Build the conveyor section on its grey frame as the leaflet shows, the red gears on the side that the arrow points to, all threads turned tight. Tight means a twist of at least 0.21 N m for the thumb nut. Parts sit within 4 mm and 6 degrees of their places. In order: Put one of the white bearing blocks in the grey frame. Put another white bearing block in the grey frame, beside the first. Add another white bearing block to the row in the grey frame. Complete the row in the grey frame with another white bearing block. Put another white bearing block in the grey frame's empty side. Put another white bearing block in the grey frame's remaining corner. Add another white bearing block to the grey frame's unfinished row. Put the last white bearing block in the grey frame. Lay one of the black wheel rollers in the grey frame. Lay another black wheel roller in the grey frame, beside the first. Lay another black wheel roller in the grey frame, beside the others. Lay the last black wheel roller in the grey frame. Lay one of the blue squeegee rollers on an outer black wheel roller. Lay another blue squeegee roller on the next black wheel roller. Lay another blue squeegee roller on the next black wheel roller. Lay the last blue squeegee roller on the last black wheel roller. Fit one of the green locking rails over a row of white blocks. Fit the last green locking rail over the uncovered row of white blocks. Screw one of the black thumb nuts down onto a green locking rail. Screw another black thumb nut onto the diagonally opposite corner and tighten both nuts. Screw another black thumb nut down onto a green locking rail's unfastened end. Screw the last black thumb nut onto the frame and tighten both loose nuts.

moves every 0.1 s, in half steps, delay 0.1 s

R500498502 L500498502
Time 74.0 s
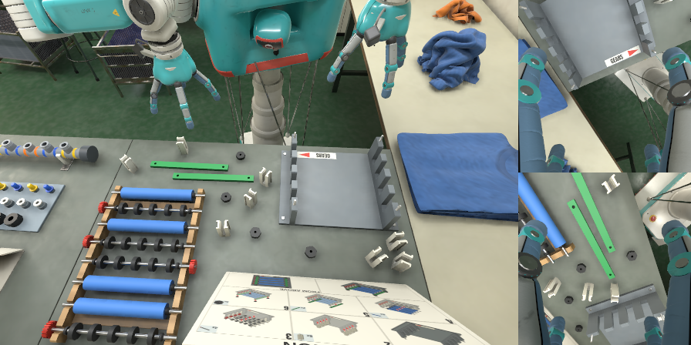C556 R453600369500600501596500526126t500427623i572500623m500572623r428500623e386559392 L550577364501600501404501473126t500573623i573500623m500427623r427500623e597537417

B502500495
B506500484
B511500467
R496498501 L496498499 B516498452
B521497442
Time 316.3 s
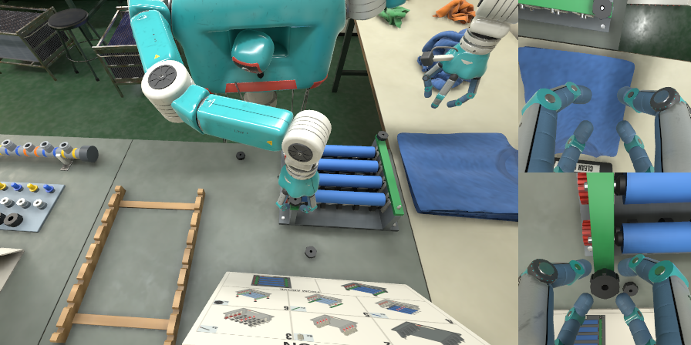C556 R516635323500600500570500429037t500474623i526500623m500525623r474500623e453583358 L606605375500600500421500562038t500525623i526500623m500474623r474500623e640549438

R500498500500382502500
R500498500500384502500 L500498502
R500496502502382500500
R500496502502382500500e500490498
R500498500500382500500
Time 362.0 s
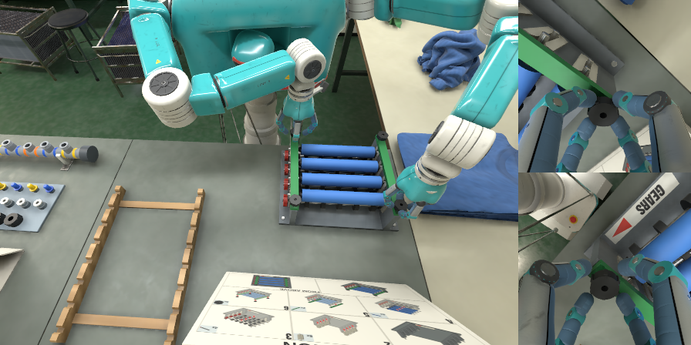C556 R520634377500600500500500400038t500474623i526500623m500526624r475500623e452587358 L577634318500600499596500473026t500519624i519500624m500480624r483500624e613558377

R500498502500380502500 L500498502500618498500r511500494e502508500
R500498502500382502500 L500498502498618500500
R500496500500382500500 L500498502498618500500i486500494
R500496500502382500500 L498498502498618500500
R500498502502382502500 L498498502498618498500e500502500
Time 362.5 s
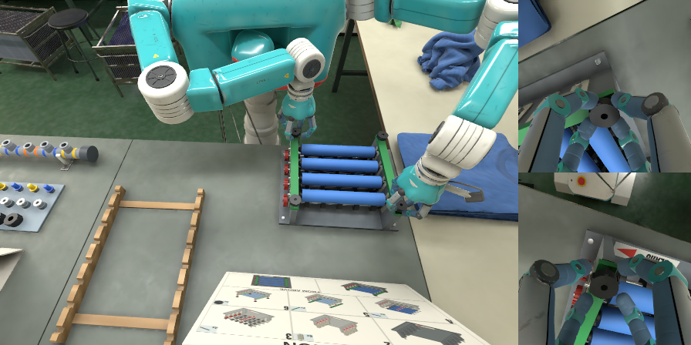C556 R521634377500600500590500457038t500474623i526500623m500526624r474500623e451583357 L577634318499600500518500402025t500518624i517500624m500480624r483500623e614561377

R500498502500382502500 L500498502498620498500
R500498502500382502500 L500498502500620500500
R500498502500380502500 L500498502500620500500
R502498502500382500500 L500498502498618500500
R500496502500382500500 L500498502498618500500
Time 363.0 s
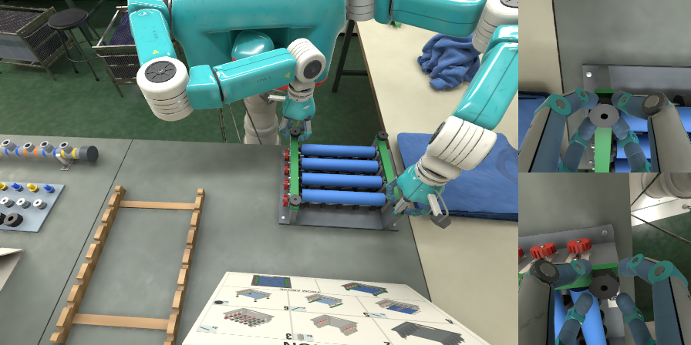C556 R521634377500600500578500562038t500474623i526500623m500526624r474500623e451581357 L577634318499600500419499441025t500518624i517500624m500480624r483500623e615563377

R500496502500380502500e502486500 L500498502498620498500
R500498502500380502500 L502498502498620498500
R500498502500382500500 L502498502498618500500
R500498500500382500500 L502498502500618500500
R500498500500382502500 L502498502498618498500e500500500
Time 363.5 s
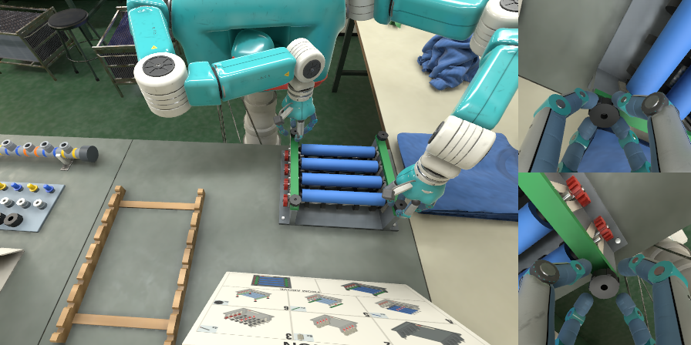C556 R520634377500600500478500597038t500474623i526500623m500526624r474500623e451578357 L577634318499600500412499548025t500518624i517500624m500480624r483500623e616565377

R500498502500382502500 L502498500498618498500
R500496502500380502500 L502498500498620498500
R502496502500382502500 L500498500500618500500t500488495i484500492m500516493r513500494
R502498502502382502500 L500498500500618500500t500487494i482500491m500517492r515500493
R500498502502390500500 L500498500498612500500t500486493i481500490m500518491r515500492
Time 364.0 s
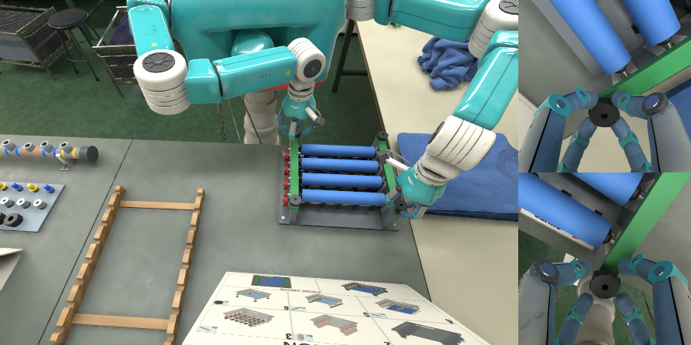C556 R521634377500600499403500523038t500474623i526500623m500526624r474500623e452577357 L577634318500600501504499600025t500518624i517500624m500481624r483500623e616566377

R500498500500430500500 L500498500498570500500
R500498500
L500498500500504498500t500487494
R500498502500500500500
L500498500498500500500
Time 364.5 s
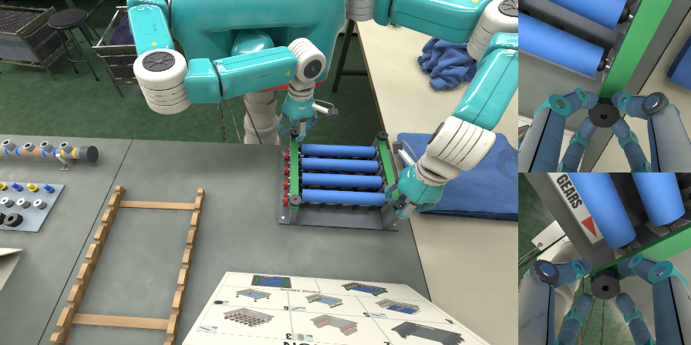C556 R521634377500600500402500481038t500474623i526500623m500526624r474500623e452576357 L577634318500600501545499589024t500518624i517500624m500481623r483500622e616567377

R500498502
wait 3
R500498500
hold
hold
R500498500500506500500t500505500i496500500m500495500r504500500 L500498500500494500500t500490496i486500494m501514494r512500495
R500498500500510500500t500506500i495500500m500494500r505500500 L500498500500490500500t500497498i495500498m500505498r504500498
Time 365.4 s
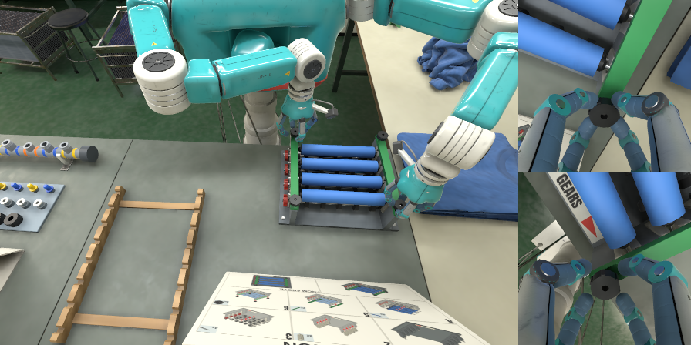C556 R521634377500600500402500481038t500474623i526500623m500526624r474500623e452576357 L577634318500600500545500589024t500518624i517500624m500481623r483500622e616567377

R500498500500510500500t500506500i495500500m500494500r505500500 L500498500500488500500t500501500i501500500m500499500r499500500
R500498502500518500500t500506500i495500500m500494500r505500500 L500498500500482500500t500502500i502500500m500498500r498500500
R500498502500556500500t500506500i495500500m500494500r505500500e500504500 L500498502500444502500t500503500i503500500m500497500r497500500e498492500
R500498502500596500500t500502500i494500500m500498500r501500500e502498500 L500498502500404502500t500504500i504500500m500496500r496500500
R500498500498616498500t500503498i496500498m500494497r505500498 L500496502500386502500t500506499i508500499m500494500r493500500
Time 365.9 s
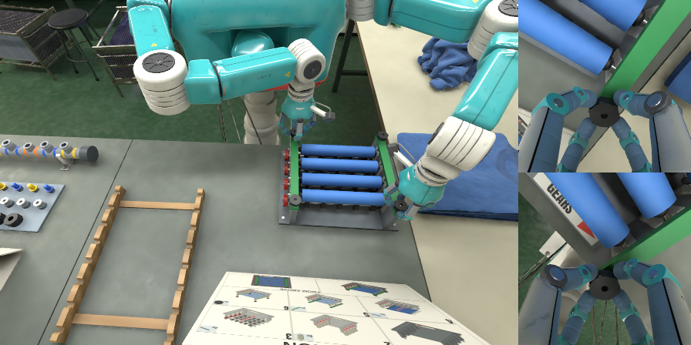C556 R521634377500600500400500505024t500482624i520500624m500519624r479500624e451577357 L577634318500600500522500598029t500521624i520500624m500479624r481500623e616567377

R500498500498620498500t500508496i489500495m500488494r511500495 L498496502502380502500t500504499m500496499r493500500
R500498502500618500500t500512494i484500492m500482491r518500492 L498496502502382500500i504500499r496500500
R500498502500618500500t500512494i483500492m500482491r518500491 L500498502502382500500i501500500
R500498502500620500500i484500492m500482491 L502498502500380502500t500499500
R500496502500620500500 L502498502500380502500i499500500e500488502
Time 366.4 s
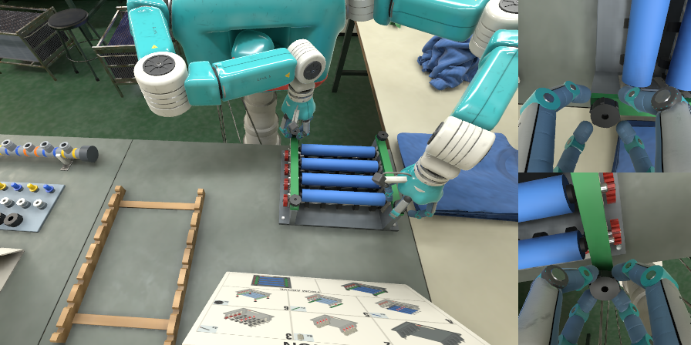C556 R520635376499600500459500591021t500483623i519500623m500518623r481500623e451578357 L577634318500600500423500564039t500526623i527500623m500474623r474500623e615566377

R500496500498618500500 L500496502502382500500
R500498500498618498500 L498496502502382500500m500501500
R500498502498618498500e500504500 L500498502500382502500
R500496502500620500500 L500498500500382502500
R500496500500618500500 L500496502502384500500
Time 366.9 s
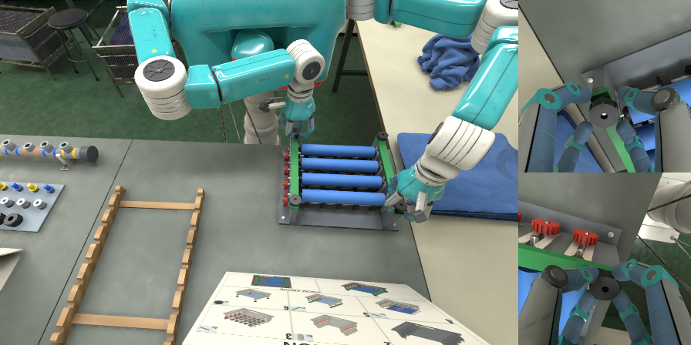C556 R520635377500600500565500576021t500483623i519500623m500518623r481500623e451580357 L577634318499600500409499458038t500525623i526500623m500474623r474500623e615563377

R500498500500618498500 L500496502502382500500e496488499
R500498502500618498500 L500496502500380502500
R500496500500620500500 L500498500500380502500
R502496500498618500500e500504500 L500498500502382500500
R500498502498620500500 L500498502502382500500
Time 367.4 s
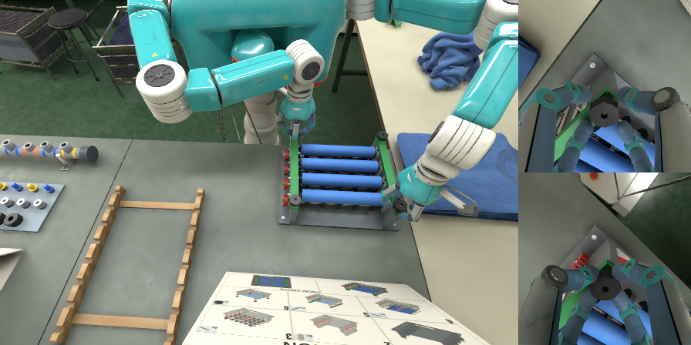C556 R520635377500600501597500475021t500483623i519500623m500518623r481500623e451583357 L577634318499600499498499400037t500525623i526500623m500475623r474500623e615561377

R500498502500620500500 L500496502502382502500e496488499
R500498500500618500500 L502496502500382502500
R500498500498618498500 L500498502500382500500
R500498502498620498500 L500498502502382500500
R500498502500618500500 L500496500502382502500
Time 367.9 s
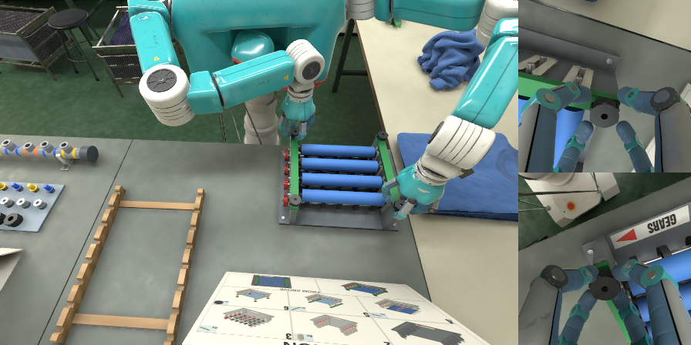C556 R520635377501600500519500402021t500483623i519500623m500518623r481500623e451586358 L577634318500600500589500455037t500525623i526500623m500475623r474500623e613559377

R500498502500618500500 L500496500502382502500
R500498502500620500500e502510502 L500496502500382502500e492484499
R500498502500612500500 L500498502500388500500
R500496502498570500500 L500498502502430500500
L500496502500476500500
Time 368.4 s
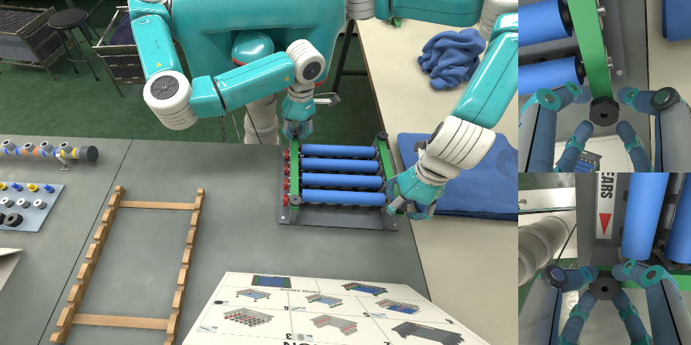C556 R521635377500600500422500438021t500483623i519500623m500518623r481500623e451589358 L577634318500600500581500558037t500525623i526500623m500475623r474500623e612556376

Ri483500491 L500496502
L500496502500500500500
hold
L500498502
hold
L500498502
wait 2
R500496502500496500500t500508496i487500494m500487494r513500494 L500498502500504500500t500496500i496500500m500503500r503500500
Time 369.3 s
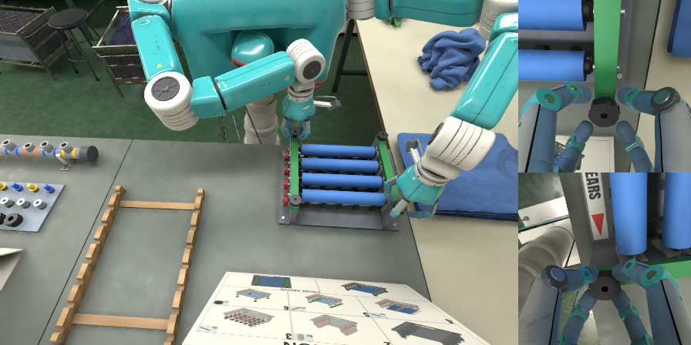C556 R521635377500600499416500446021t500483623i519500623m500518623r481500623e452590359 L577634318500600500574500567037t500525623i526500623m500475623r474500623e612556376

R500496502500492500500t500503499i495500498m500495498r504500498 L500498502500510500500t500495500i495500500m500504500r504500500
R500496502500488500500t500499500i501500500m500501500r499500500 L500496502500512500500t500495500i495500500
R499496504502480500500t500498500i502500500m500502500r498500500 L500496502500518500500t500495500i495500500m500504500r504500500
R500496502502444500500t500497500i503500500m500503500r497500500 L500496502498556500500t500495500i495500500m500504500r504500500
R500498502500404500500t500496500i504500500m500504500r496500500 L500496502498596500500t500495500i494500500m500504500r504500500
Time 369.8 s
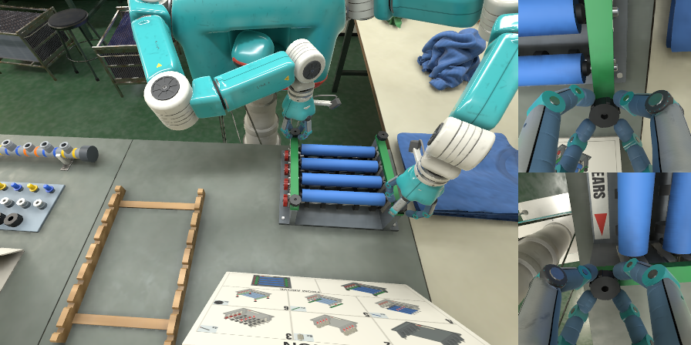C556 R521635377500600500421500438025t500481623i521500623m500520624r479500623e451589358 L577635318500600500581500559028t500520623i521500623m500478623r478500623e612556376

R500498502500386500500t500494500i506500500m500506500r495500500 L500496502498616498500t500500499i500500499m500504500r502500500
R500498502500382502500i504500500m500505499r497500500 L500498502498618498500t500498499i497500499m500500501r501500500
R498498500500380502500i502500500m500503499 L498498502500620498500t500489495i484500492m500512494r514500493
R500498502500382500500m500501500 L500498502500618498500t500480490i472500484m500524486r526500485
R500498502502382500500 L498498502498618498500t500475485i465500476m500532477r534500477e502504500
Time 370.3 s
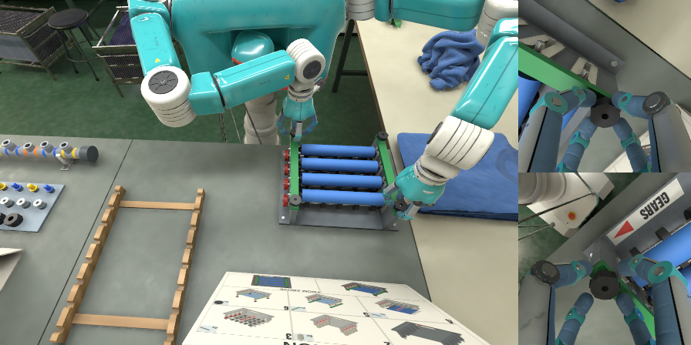C556 R520635377500600500512500401037t500475623i526500623m500526623r475500623e451586358 L577634318500600500592500462023t500518623i519500623m500481623r480500623e613559376

R500496502500382502500 L498496504498618500500t500482489i472500483m500523486r526500485
R500496502500382500500 L498496504500620500500t500483491i474500485m500520488r523500487
R500498502500382500500 L498496504500620498500t500482490i473500484m500521487r525500486
R498498502500382500500 L498496504498618498500t500480488i470500481m500524485r528500483
R500496502500380502500 L499496504498618500500t500478486i467500478m500527482r530500480
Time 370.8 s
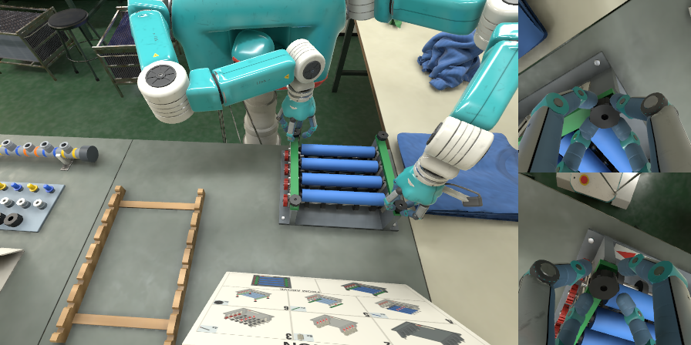C556 R521635377500600500594500467038t500475623i526500623m500526624r474500623e451583357 L577635318501600500506500400019t500516623i518500623m500484622r481500622e614561377

R500496502500380502500 L499496504500620500500t500477485i466500476m500528480r531500479e504504502
R500498502500382500500 L499496504500620498500
R500498502500382500500 L499494504498620498500
R500498502500382502500 L499494504498618498500
R499496504500382502500 L499494504500618498500
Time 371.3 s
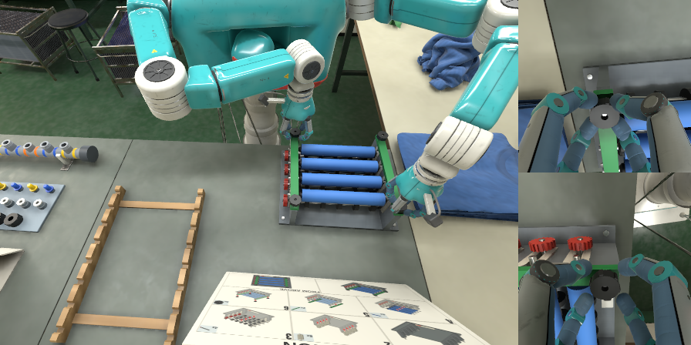C556 R520635377500600500571500571038t500475623i526500623m500526624r474500623e451580357 L577635318500600499412500452019t500516623i518500623m500484622r481500622e615563377

R499496504500380500500 L499494504500620498500e500502500
R500498502500380500500 L501494504500620498500
R500498502500382500500 L501494504498618498500
R502496502500382500500 L504494502498618500500
R502496502500382502500 L504494501498620498500t500480487i468501477m500531479r531501479
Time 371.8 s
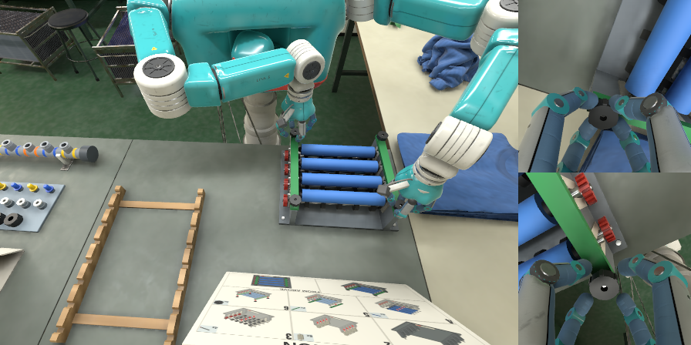C556 R520635377500600500467500594038t500475623i526500623m500526624r474500623e451578357 L576635319500600499418500557019t500514622i517500623m500482622r482500622e616565377

R500498502500382502500e502488500 L504494499498620498500
R500498502500380500500 L502494498498620498500
R500498502500382500500 L502494498498604498500
R500498500500390500500 L498496498500584500500t500477486m500531479r528500481e498498500
R498496502500432500500 L490496501500550500500t500476485i463500475m501528480r520500486
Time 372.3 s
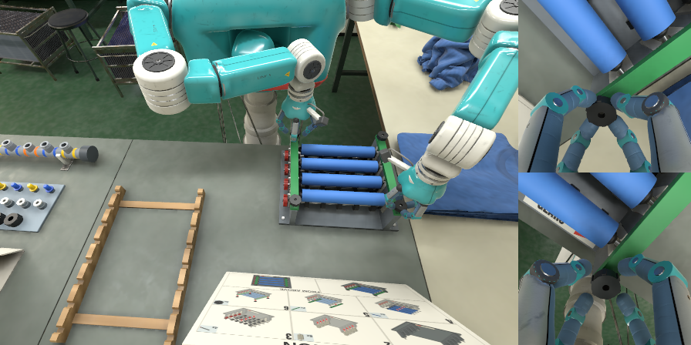C556 R521635377500600500401500511038t500475623i526500623m500526624r474500623e451576357 L578635318500600499508501600020t500517623i521500624m500484621r488500620e617567378

R498496502500476500500 L486494502500520500500t500480487m500529480r522500484
hold
hold
R498498504500506500500t500505500i495500500m500495500r504500500 Lt500484490i468500482m500521486r516500489
R498498504500510500500m500494500r505500500 L485492506t500494497i488500496m500508496r506500497
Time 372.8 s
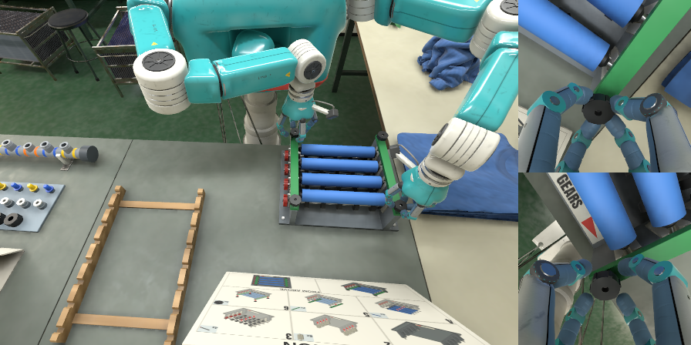C556 R521634377500600500402500481038t500475623i526500623m500526624r474500623e451576357 L578635318500600500527500596015t500514622i524500624m500485621r490500619e616566378

R498498502500512500500t500505500i494500500m500494500r505500500 Lt500501500i501500500m500499500r499500500
R498496502500518500500t500505500i494500500m500494500r505500500 L485488506500504500500t500502500i501500500m500498500r498500500
R498496504498552498500t500505500i494500500m500498500r505500500 L487466506500484500500t500503500i502500500m500498500r497500500
R498496502498590498500t500501500i494500500m500499499r505500500 L495440511500460502500t500503500i504500500m500499499r498500499
R498498502500606500500t500500499i499500499r503500500 L514430536500452502500t500507500i502500499m500496499r493500501
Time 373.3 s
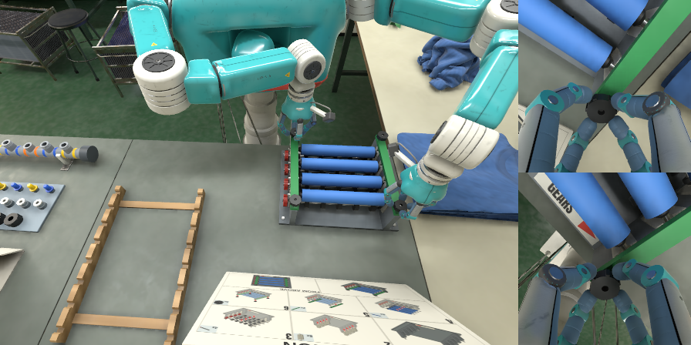C556 R521635377500600500400500504027t500481624i519500624m500521624r481500623e451576357 L577632318500600500523500597025t500518623i525500625m500480623r486500620e616565378

R498498502500610500500t500511495i486500493m500483493r513500494 L536436563500454500500m500495501r491500503
R500498502500610500500t500520490i474500484m500472485r526500484e500500500 L550446585500450500500i499500499m500495501r491500503
R498498502500608498500t500526484i467500475m500465476r534500475 L552456595502446500500r494500502
R498496504498610500500i468500476 L556460600502442500500r496500501
R500496502500610500500t500523485 L557464602502442500500t500501501
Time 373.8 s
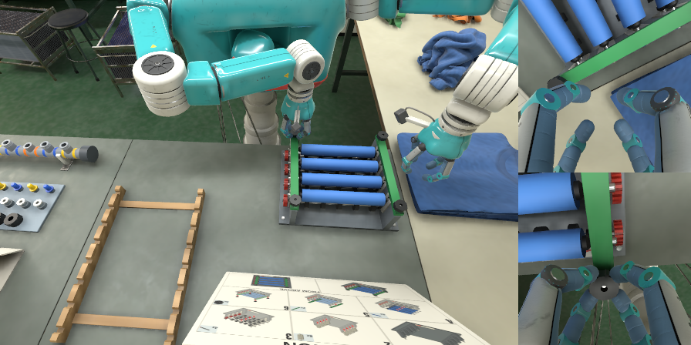C556 R520635377501600500451500587022t500483623i516500623m500518623r483500623e451578357 L586617336500600499476501597036t500525623i527500624m500476623r477500622e629555394

R500496502500610500500i469500478 L555464602502442502500
R498494504500612498500r532500477 L555462602502442500500
R498496504498610500500 L554466596502446500500i499500500
R498496504500608500500e502500500 L549468587500450500500
R498496504500610500500 L541472576500464500500
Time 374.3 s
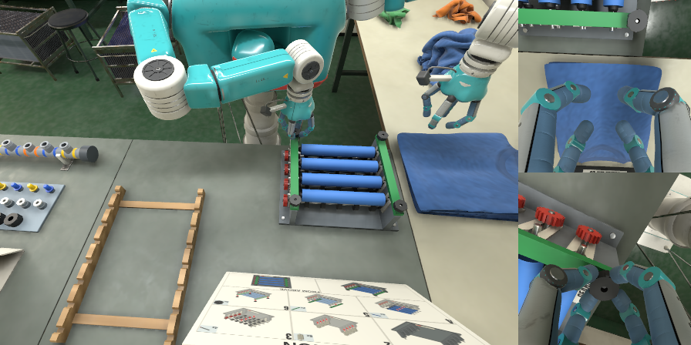C556 R520635377500600500550500586022t500482623i515500622m500519623r483500623e451580357 L602608363500600499429500570037t500526624i527500624m500475623r475500623e639550425

R498496504500610500500 L531478558502478500500
R499496504500610500500 L518486533
R498494504500608498500 L505494511
R498494504500608498500
R499496504500610500500
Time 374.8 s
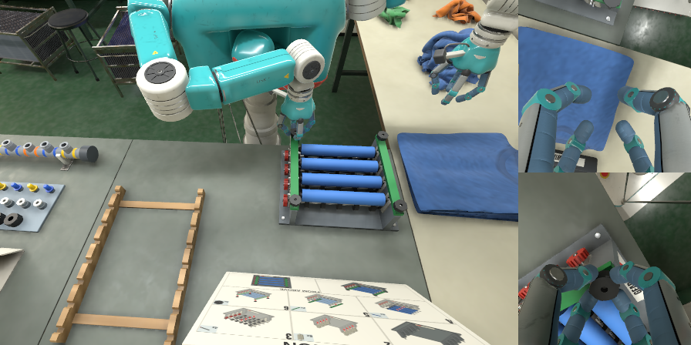C556 R520635377500600500600500501023t500482623i515500622m500519623r483500623e451582357 L609603376500600500416500555037t500526624i526500623m500475623r475500623e640549441

R499494504500610500500
R499494504500610500500
R499496504500610500500
R499494504498610498500e498504500
R498494504498610498500
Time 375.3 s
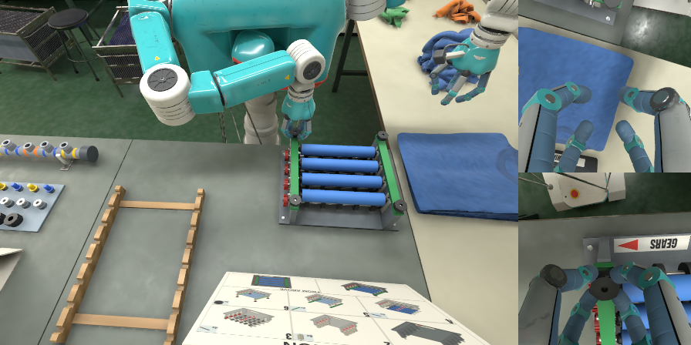C556 R521635377500600500552500414021t500484622i516500622m500519623r483500623e451585358 L609604375500600500417500555037t500526624i526500623m500475623r475500623e640549441

R496494503500610500500i471500479m499466475
R496494503502610500500
R496494503500610500500
R495494505500596500500
R497496506500578498500
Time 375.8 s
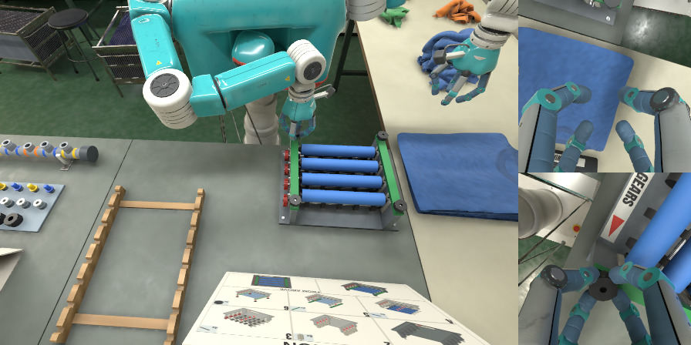C556 R521635377500600500454500411021t500484622i515500622m500519623r481500623e452588358 L609604375500600500417500555037t500526624i526500623m500475623r475500623e640549440

R496496499500548500500t500519488m499465475r534500474
Rt500515491m499463475r531500478
Ri469501478m499462474r530501478
Rt500514491i469501478m499462474r530501478
Ri469502478m499462474r530502478
Ri469502478m499462474r530502478
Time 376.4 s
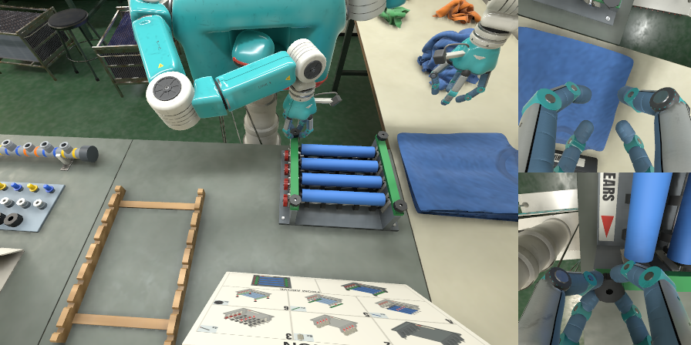C556 R521635378500600500426500432019t500489620i516500623m500521624r485500622e452590359 L609604376500600500417500555037t500526624i526500623m500475623r475500623e640549440

Rt500514491i469502478r530502478
Ri469503478m500462473r530503478 L496496499
Ri469503478r530503478
Ri469504478r530504478
Ri468504478r530504478 L498496502
Rt500513492i468504478r530504478
R493494495t500507496i482502491m500478489r517502491
R493492495t500500499i499500500m500499500r501500500
Rt500499500i501500500m500501500r499500500
Rt500498500i502500499m500502500r498500499
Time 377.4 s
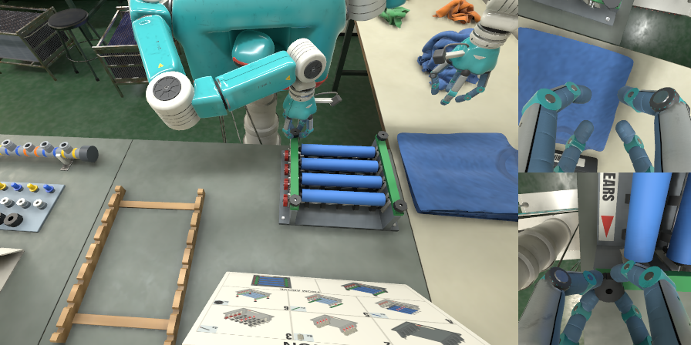C556 R521635378500600501426501433020t500488621i518500624m500522624r484500623e452590359 L608603376500600500417500555037t500526624i526500623m500475623r475500623e640549440

R494480497498490500500t500497500i502500499m500504500r498500499
R494454497500468500500t500492500i505500499m500507500r494500500e497460492
R474438499500464500500t500490500i505500499m500504499r493500500e478434483
R440442498t500492501m500500499r494500500e448444479
R410454494i502500500r497500500e414446477
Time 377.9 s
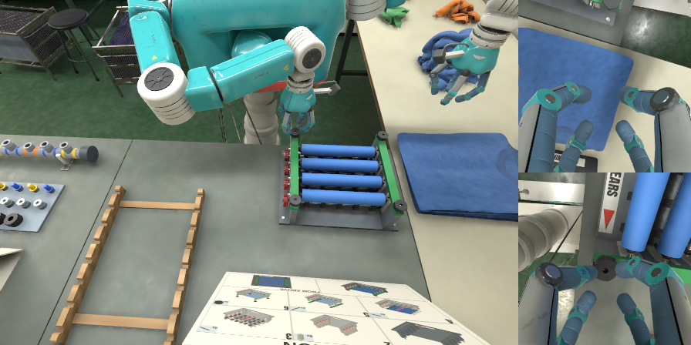C556 R518626377500600500438500422035t500479622i524500623m500528624r478500623e450582357 L608603375500600500417500555037t500526624i526500623m500475623r475500623e640549440

R392468492500504500500t500498501e397460483
R384476493500506502500e388482492
R382480493502506502500e385492501
R382482493502506500500e378496510 L500498502
R382480493500506500500
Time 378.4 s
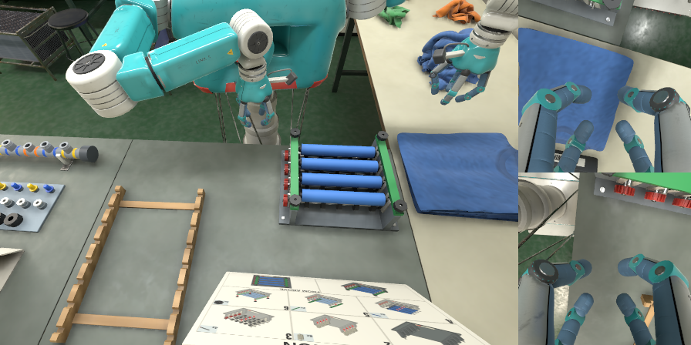C556 R490618375500600500437500423038t500475623i526500623m500526623r475500623e422574353 L608603375500600500417500555037t500526624i526500623m500475623r475500623e640548440

R382480493500506502500
R382480493500506502500
R382480493502506502500
R382480493502506500500
R382482493500506500500
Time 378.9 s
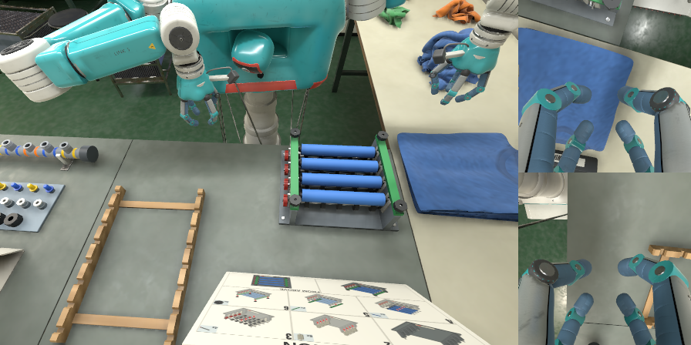C556 R457613372500600500432500427038t500475623i526500623m500526623r475500623e386571365 L608603375500600500417500555037t500526624i526500623m500475623r475500623e640549440

R384482495500506502500
R382480493500506502500
R382480493500506502500
R382480493500506500500
R382480493500506500500
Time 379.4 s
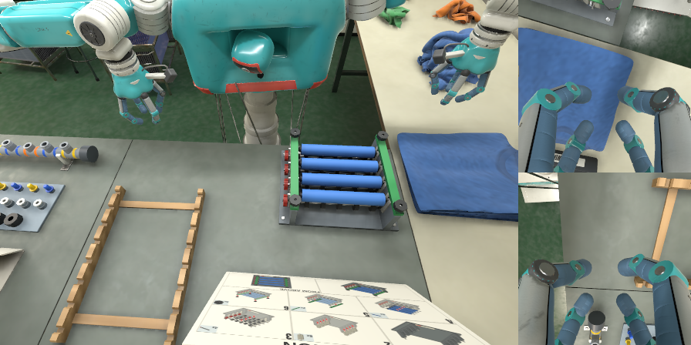C556 R425609370500600500428500431038t500474623i526500623m500526623r475500623e358563396 L608603375500600500417500555037t500526624i526500623m500475623r475500623e640549440

R386480493500506502500
R392480494500504502500
R406484494
R424486496500502500500
R448490497
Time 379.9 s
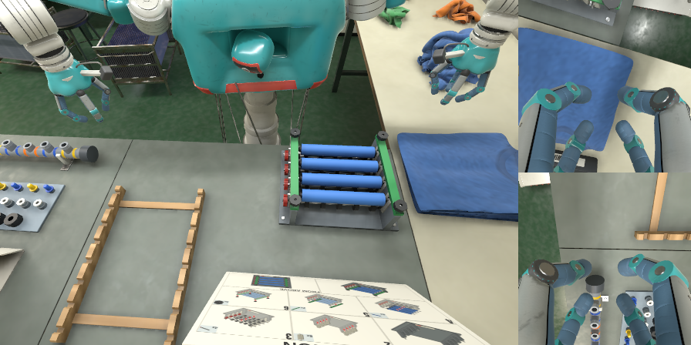C556 R395604368500600500425500434038t500474623i526500623m500526623r475500623e354547428 L608603376500600500417500555037t500526624i526500623m500475623r475500623e640549440

R476494499
hold
hold
hold
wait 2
R502500500
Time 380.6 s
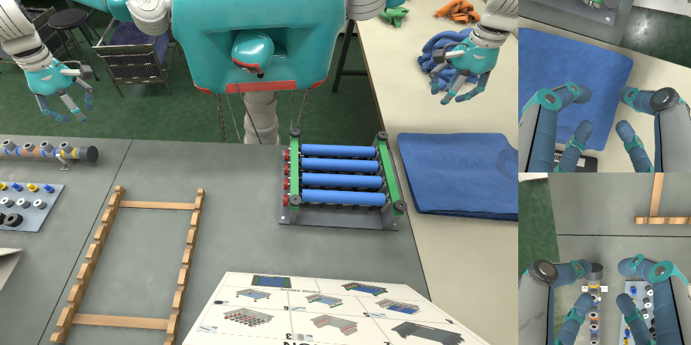C556 R388603368500600500425500434038t500474623i526500623m500526623r475500623e355544432 L608603376500600500417500555037t500526624i526500623m500475623r475500623e640549440

hold
hold
hold
hold
hold
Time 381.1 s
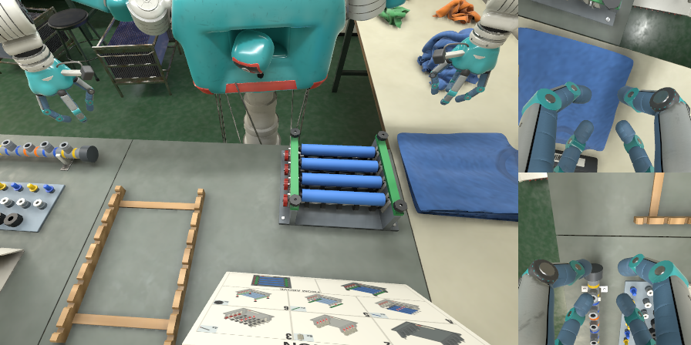C556 R388603368500600500425500434038t500474623i526500623m500526623r475500623e355544432 L608603376500600500417500555037t500526624i526500623m500475623r475500623e640549440

hold
hold
hold
hold
hold
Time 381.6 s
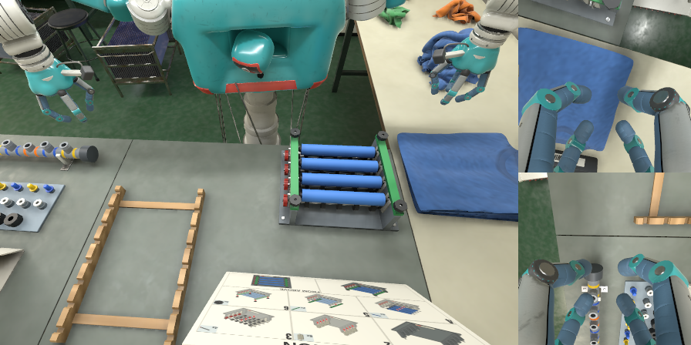C556 R388603368500600500425500434038t500474623i526500623m500526623r475500623e355544432 L608603375500600500417500555037t500526624i526500623m500475623r475500623e640549440

done
